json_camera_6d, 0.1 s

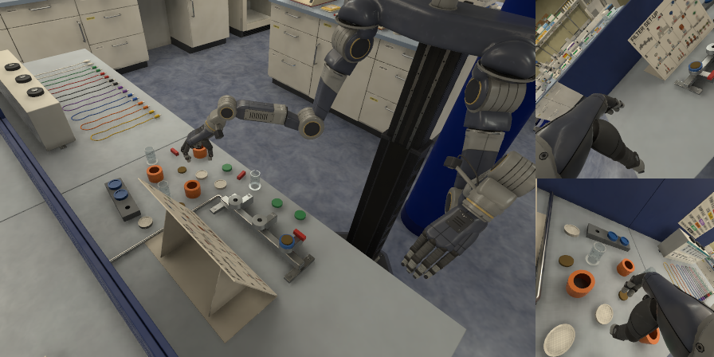R -260 -79 1242, -4 73 69, -100 2 -9, 62, tips 15 8 124, 23 86 125, 6 86 125, -10 40 66, -21 39 60. L 354 167 727, -4 73 68, 88 -30 38, 96, tips 15 12 123, 21 -106 124, 4 -106 125, -13 -107 122, -28 -104 102. Base. Camera 895, 4 -73 -68
{"right": {"position": [-0.260, -0.079, 1.242], "rotation": [0.081, 0.688, -0.721, -0.996, 0.024, -0.089], "gripper": 0.062, "thumb": [0.015, 0.008, 0.124], "index": [0.023, 0.086, 0.125], "middle": [0.006, 0.086, 0.125], "ring": [-0.010, 0.040, 0.066], "little": [-0.021, 0.039, 0.060]}, "left": {"position": [0.354, 0.167, 0.727], "rotation": [-0.480, -0.615, 0.626, 0.876, -0.301, 0.376], "gripper": 0.096, "thumb": [0.015, 0.012, 0.123], "index": [0.021, -0.106, 0.124], "middle": [0.004, -0.106, 0.125], "ring": [-0.013, -0.107, 0.122], "little": [-0.028, -0.104, 0.102]}, "base": [0.000, 0.000, 0.000]}

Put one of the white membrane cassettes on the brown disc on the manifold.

{"right": {"position": [-0.260, -0.068, 1.251], "rotation": [0.081, 0.688, -0.721, -0.996, 0.024, -0.089], "gripper": 0.063, "thumb": [0.015, 0.008, 0.124], "index": [0.023, 0.086, 0.125], "middle": [0.006, 0.086, 0.125], "ring": [-0.010, 0.040, 0.065], "little": [-0.021, 0.040, 0.060]}, "left": {"position": [0.354, 0.167, 0.727], "rotation": [-0.480, -0.615, 0.626, 0.876, -0.301, 0.376], "gripper": 0.096, "thumb": [0.015, 0.012, 0.123], "index": [0.021, -0.106, 0.124], "middle": [0.004, -0.106, 0.125], "ring": [-0.013, -0.107, 0.122], "little": [-0.028, -0.104, 0.102]}, "base": [0.000, 0.000, 0.000]}
